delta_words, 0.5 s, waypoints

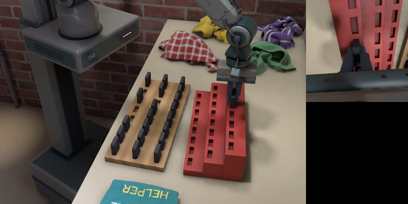R 228 689 902, 0 100 0, -98 0 19, 11. Base. Camera 821, -2 61 79, 100 3 0

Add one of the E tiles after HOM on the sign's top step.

R down 2 open 19 B500500500
